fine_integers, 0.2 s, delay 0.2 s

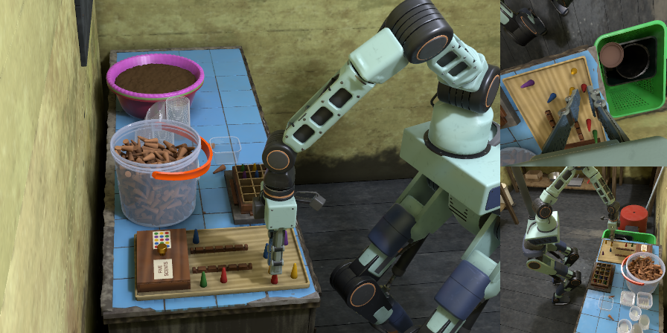R 490 -21 65, 0 1 -100, 37 93 0, 20. Base. Camera 1174 1014 1109, -43 -72 -54, -87 49 3
48971,-2150,6459,-5868,-30820,-67,1996,0,0,0

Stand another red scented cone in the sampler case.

48974,-2057,5543,-5845,-30860,-79,1995,-15,5,0
